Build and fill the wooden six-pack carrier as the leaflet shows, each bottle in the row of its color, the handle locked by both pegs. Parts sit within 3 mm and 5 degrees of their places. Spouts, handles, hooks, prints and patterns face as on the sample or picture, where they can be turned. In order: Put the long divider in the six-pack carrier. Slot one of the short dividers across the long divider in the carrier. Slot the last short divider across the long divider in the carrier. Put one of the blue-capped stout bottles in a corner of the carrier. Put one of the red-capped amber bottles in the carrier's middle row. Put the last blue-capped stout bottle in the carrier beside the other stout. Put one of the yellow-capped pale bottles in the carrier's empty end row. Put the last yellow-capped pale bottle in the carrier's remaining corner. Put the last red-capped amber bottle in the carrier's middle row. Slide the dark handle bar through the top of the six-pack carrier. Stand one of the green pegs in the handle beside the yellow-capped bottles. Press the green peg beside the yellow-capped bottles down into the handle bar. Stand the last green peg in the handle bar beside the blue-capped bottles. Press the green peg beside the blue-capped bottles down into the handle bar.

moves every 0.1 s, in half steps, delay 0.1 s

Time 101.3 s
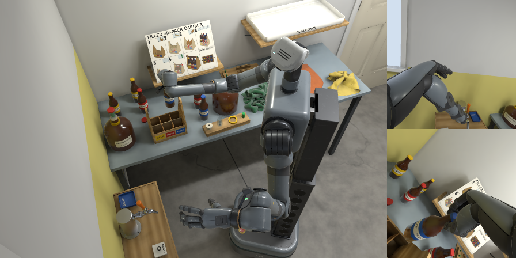C551 R446809581514593535444478580019t517528623i525563624m506564624r486543556e541791556 L493756366442556560582534546096t517513622i529394623m506393625r482393621e575810391

hold
hold
R504494499
hold
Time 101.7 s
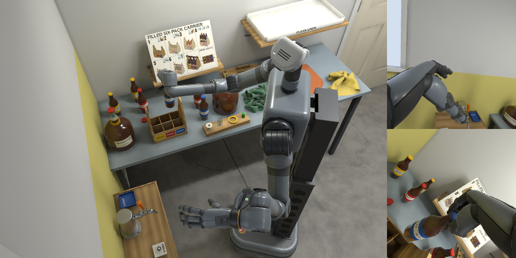C551 R446809581514593535444478580019t517528623i525563624m506564624r486543556e541791556 L493756366442556560582534546096t517513622i529394623m506393625r482393621e575810391

hold
hold
R506504494
R512512487
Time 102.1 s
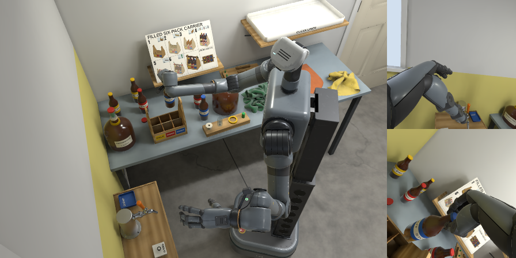C551 R447809581514593535444478580019t517528623i525563624m506564624r486543556e541791557 L493756366442556560582534546096t517513622i529394623m506393625r482393621e575810391

R520522478t505529489
R523528475
R522532478
R517534481499500498500
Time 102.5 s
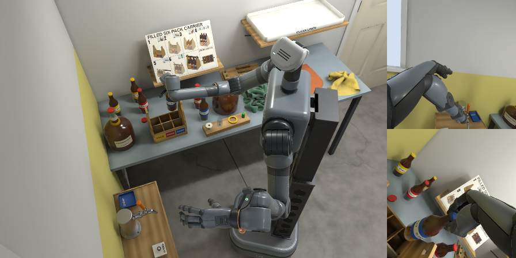C551 R451815577514593535444478580019t518528623i525563624m506564624r486543556e545796555 L493756366442556560582534546096t517513622i529394623m506393625r482393621e575810391

R511538488
R504538494
R502530499e508504504
R502522499
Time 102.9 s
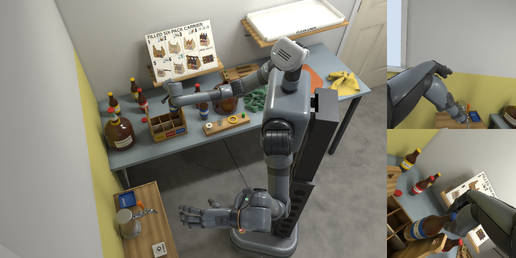C551 R452823575515593535444479580019t518528623i525563624m506564624r486543556e547798554 L493756366442556560582534546096t517513622i529394623m506393625r482393621e575810391

R503516501
R502516499t502529489i499486495
R500512500
R500510500
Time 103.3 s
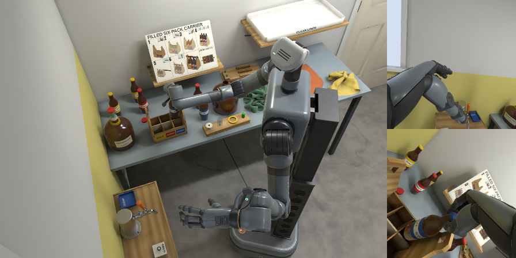C551 R453828575515593535444479580019t518528623i525563624m506564624r486543556e548799554 L493756366442556560582534546096t517513622i529394623m506393625r482393621e575811391

hold
hold
hold
hold
hold
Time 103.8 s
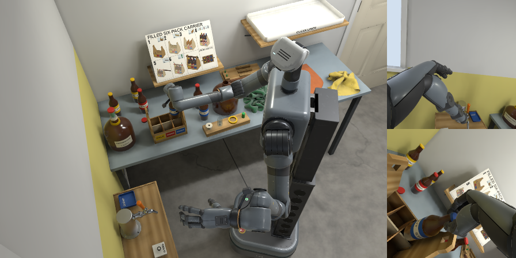C551 R453830575515593535444479580019t518528623i525563624m506564624r486543556e548799554 L493756366442556560582534546096t517513622i529394623m506393625r482393621e575811391

R498506501500500500500
R498516505497500499500
R498526507495500498500
R498534505495500498500
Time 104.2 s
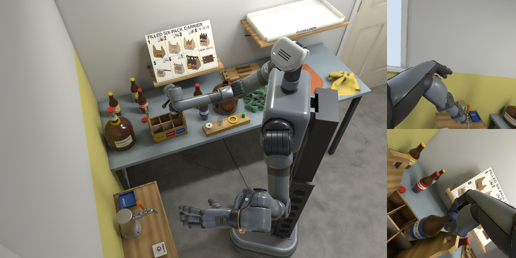C551 R452834576516593533444481580019t517528623i525563624m506564624r486543556e548799554 L493756366442556560582534546096t517513622i529394623m506393625r482393621e575811391

R499540503
R500540500
R502534499
R502526499
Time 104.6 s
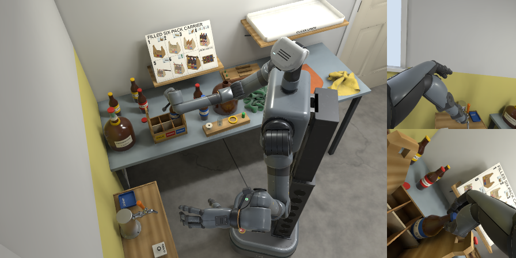C551 R452843576516593532443483581019t517528623i525563624m506564624r486543556e548800552 L493756366442556560582534546096t517513622i529394623m506393625r482393621e575811391

R502518499498500501500
R501514497
hold
hold
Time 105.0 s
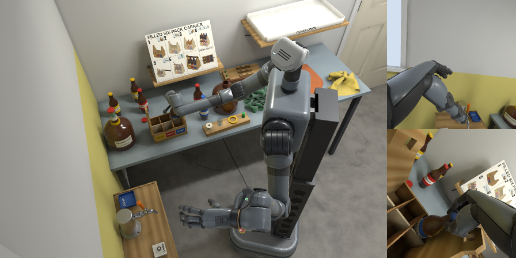C551 R452846576516594531444483581019t517528623i525563624m506564624r486543556e548800552 L493756366442556560582534546096t517513622i529394623m506393625r482393621e575811391

hold
R500500500
hold
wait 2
R502502499t501515496i500493498m500494498
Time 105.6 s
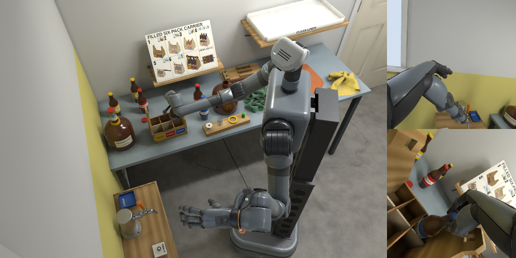C551 R452846576516594531444483581019t517528623i525563624m506564624r486543556e548800551 L493756366442556560582534546096t517513622i529394623m506393625r482393621e575811391

Rt499500500i500499500m500499500
Rt500499500i500501500m500501500
Rt500499500i500502500m500501500
Rt500499500i500502500m500502500
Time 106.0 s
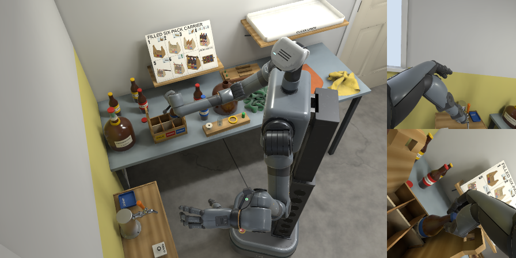C551 R452846576516594531444483581022t517526624i525565625m506565625r486543556e548800551 L493756366442556560582534546096t517513622i529394623m506393625r482393621e575811391

R501502502t500498500i500502500m500502500
Rt500492500i501508500m500508500r500498504
Rt500491500i501512500m500510500r500497506
Rt500494500i501511500m500507500r500498507
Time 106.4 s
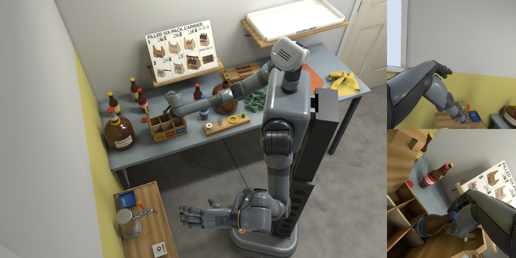C551 R452847576516594531443483581033t517522624i526572625m506571625r487542559e548800551 L493756366442556560582534546096t517513622i529394623m506393625r482393621e575811391

Ri500504500r500500506
Ri500499500r500500504
Ri500497500
Rr500500501
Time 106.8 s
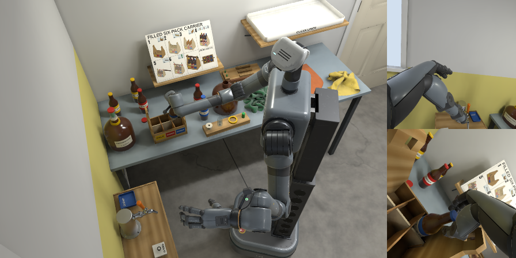C551 R452847576516594531444483581043t517517624i526578625m506576625r487540566e548800551 L493756366442556560582534546096t517513622i529394623m506393625r482393621e575811391

Rr500500501
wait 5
R498500501
hold
R500500500
hold
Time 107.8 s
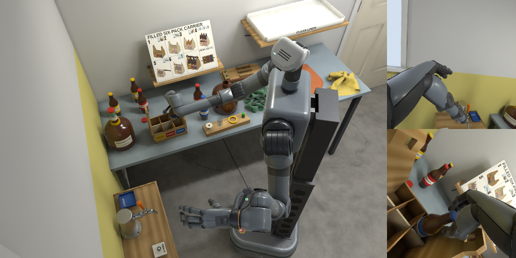C551 R452847576516594531444483581042t517517624i526576625m506576625r487540567e548800551 L493756366442556560582534546096t517513622i529394623m506393625r482393621e575811391

R500500500t500503500i500497500m500497500
R496500499t500505500i499494500m500494500
R492500496t500505500
Rt500505500i499494500m500494500
Rt500504500i499494500m500494500
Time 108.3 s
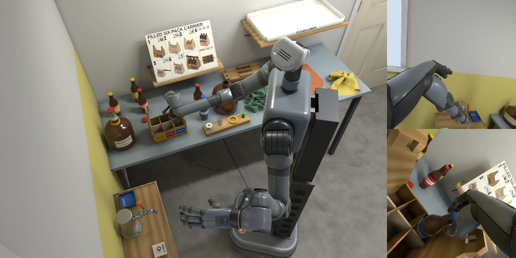C551 R451847576516594531443483581031t517523624i526570625m506570625r487540567e547799551 L493756366442556560582534546096t517513622i529394623m506393625r482393621e575811391

Rt500504500i499494500m500494500
Rt500505500i499494500m500499500
Rt500505500i499494500
R500500500t500504499i500496499m500496499
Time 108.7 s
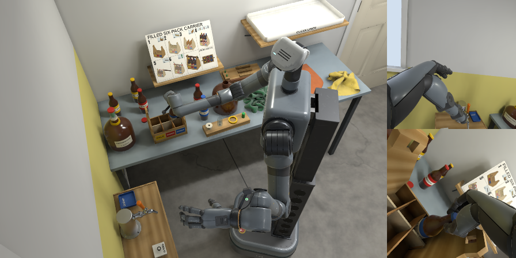C551 R451847576516594531443483581023t517526624i525564625m506566625r487540567e547799551 L493756366442556560582534546096t517513622i529394623m506393625r482393621e575811391

Rt501513496i499492497m500490496r500500498
Rt502520493i499489495m500488495r500500497
Ri499490496m500491496r500500497
Rt502521494i499489497m500490497r500500497
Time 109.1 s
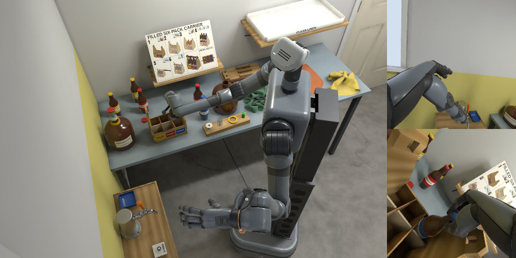C551 R450847576516594531443483581019t517528623i525563624m506564624r487540564e547799551 L493756366442556560582534546096t517513622i529394623m506393625r482393621e575811391

Rr500500497
Rt503522493i499488496m500489496r500500497
Ri499487496r500500497
R503496501t503523492m500488495
R504490501r500501497
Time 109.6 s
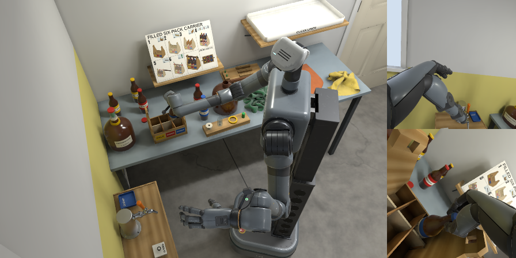C551 R450847576516594531443483581019t517528623i525563625m506564625r487540560e547799551 L493756366442556560582534546096t517513622i529394623m506393625r482393621e575811391

R504488501501500497500t503524492
R503486501t503527491i499486495m500487495
R502486499t503528489i499485494m500486494r500501499
hold
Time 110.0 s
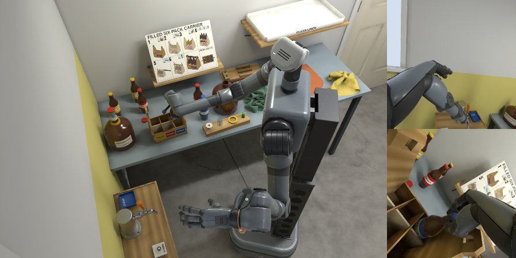C551 R451846576518593531443484581019t517528623i525562625m506564625r487541557e547799551 L493756366442556560582534546096t517513622i529394623m506393625r482393621e575811391

R501490497r500501499
hold
hold
hold
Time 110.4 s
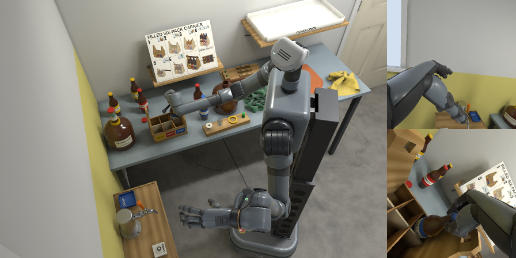C551 R451845576517593531443484581018t517528623i525562625m506564625r486543556e547799551 L493756366442556560582534546096t517513622i529394623m506393625r482393621e575811391

R500496500
R498494501497500499500
hold
hold
hold
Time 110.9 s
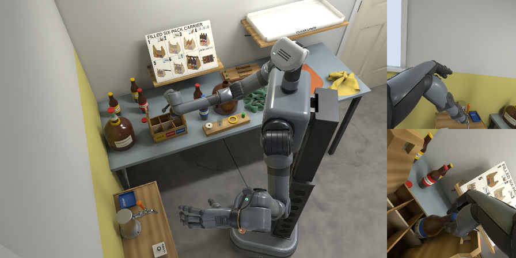C551 R451844576518594530443485581018t517528623i525562625m506564625r486543556e547799551 L493756366442556560582534546096t517513622i529394623m506393625r482393621e575811391

hold
hold
hold
hold
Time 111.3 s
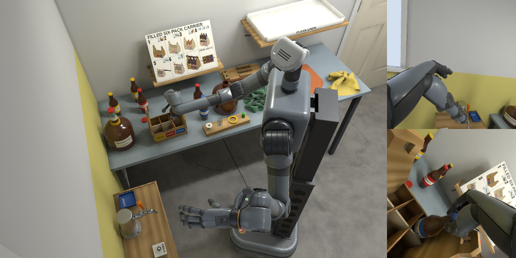C551 R451844576518594530443485581018t517528623i525562625m506564625r486543556e547799551 L493756366442556560582534546096t517513622i529394623m506393625r482393621e575811391

hold
hold
R504496499
R504498499499500498500
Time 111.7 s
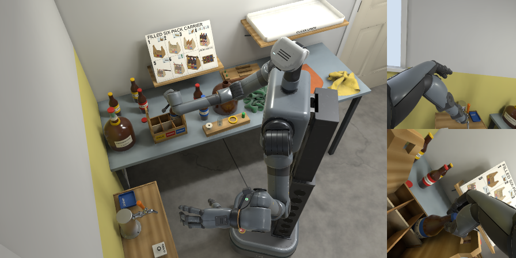C551 R451844576518594530443485581018t517528623i525562625m506564625r486543556e547799551 L493756366442556560582534546096t517513622i529394623m506393625r482393621e575811391

hold
hold
hold
hold
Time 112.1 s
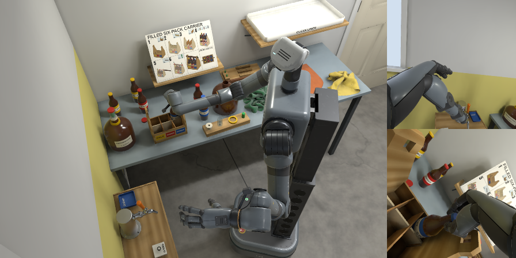C551 R452845576519594530443486581018t517528623i525562625m506564625r486543556e547799551 L493756366442556560582534546096t517513622i529394623m506393625r482393621e575811391

hold
R499500498
R499506498
R500508500
R500506500
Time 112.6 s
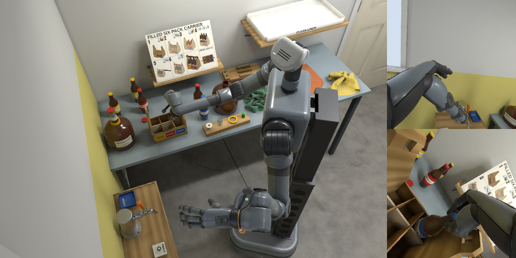C551 R451846576519594530443486581018t517528623i525562625m506564625r486543556e547799551 L493756366442556560582534546096t517513622i529394623m506393625r482393621e575811391

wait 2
R502500499
hold
R502502499t502521493i499489496m500490495
Rt501507498i500496499m500496499
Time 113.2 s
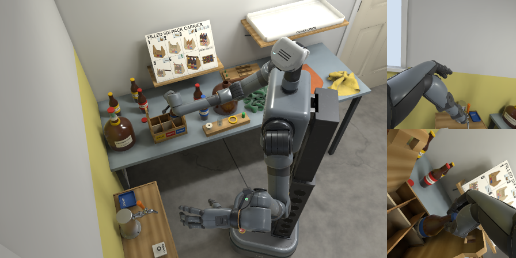C551 R451847576519594530443486581019t517528623i525562624m506563625r486543556e546799551 L493756366442556560582534546096t517513622i529394623m506393625r482393621e575811391

Rt500499500i500501500m500501500
R501502502t500499500i500501500m500501500
Rt500499500i500502500m500502500
Rt500498500i500502500m500502500
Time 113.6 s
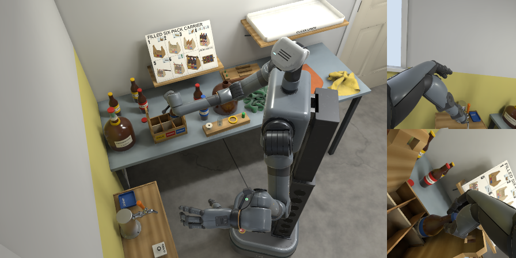C551 R451847576519594530443486581023t517526623i525564625m506565625r486543556e546799551 L493756366442556560582534546096t517513622i529394623m506393625r482393621e575811391

Rt500495500i501506500m500506500r500499502
Rt500489500i501513500m500510500r500499505
Rt500493500r500498506
Rt500497500i501505500r500498506
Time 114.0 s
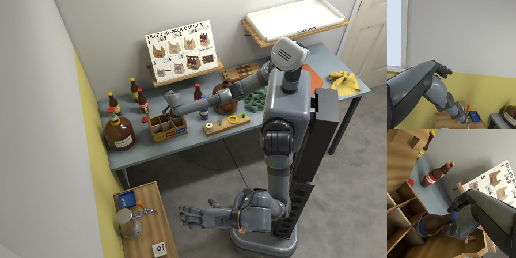C551 R451847576519594530443486581039t517518623i526574625m506573625r487541560e546799551 L493756366442556560582534546096t517513622i529394623m506393625r482393621e575811391

Rr500499505
Rr500500504
hold
hold
